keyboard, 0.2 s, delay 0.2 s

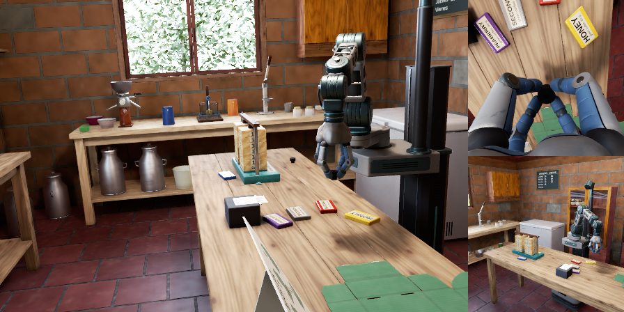R 292 360 1273, 0 100 0, 65 0 -76, 26, tips 0 -22 156, 23 0 156, 0 23 157, -22 0 156. Base. Camera 567, -1 22 97, 100 5 0

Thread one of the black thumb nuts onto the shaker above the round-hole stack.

> x15 thumb 0 3 -1 index -5 0 -3 middle 0 -4 -2 ring 5 0 -3 B 0 0 -2.6
